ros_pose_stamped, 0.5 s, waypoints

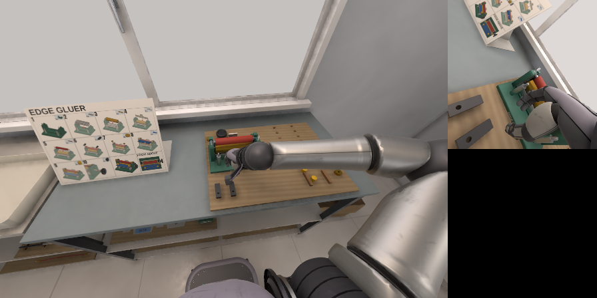R 426 -89 875, 1 0 -100, 95 31 0, 35, tips 13 16 105, 20 63 106, 6 63 106, -8 34 55. Base. Head -8 49. Camera 128 -13 1331, 65 -10 -75, -15 -99 0
pose: {position: {x: 0.4259, y: -0.0893, z: 0.8746}, orientation: {x: 0.586, y: 0.810, z: 0.001, w: 0.003}}
gripper: {position: 0.0347}
thumb: {thumb_x: 0.0128, thumb_y: 0.0156, thumb_z: 0.1047}
index: {index_x: 0.0200, index_y: 0.0626, index_z: 0.1057}
middle: {middle_x: 0.0056, middle_y: 0.0632, middle_z: 0.1056}
ring: {ring_x: -0.0084, ring_y: 0.0336, ring_z: 0.0552}
base: {forward: 0.0000, left: 0.0000, turn_left: 0.000}
head: {pan: -0.148, tilt: 0.849}

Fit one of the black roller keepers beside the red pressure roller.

pose: {position: {x: 0.3823, y: -0.0826, z: 0.8503}, orientation: {x: 0.196, y: 0.981, z: -0.002, w: 0.002}}
gripper: {position: 0.0342}
thumb: {thumb_x: 0.0127, thumb_y: 0.0164, thumb_z: 0.1047}
index: {index_x: 0.0200, index_y: 0.0625, index_z: 0.1057}
middle: {middle_x: 0.0056, middle_y: 0.0622, middle_z: 0.1056}
ring: {ring_x: -0.0084, ring_y: 0.0336, ring_z: 0.0553}
base: {forward: -0.0001, left: -0.0002, turn_left: 0.000}
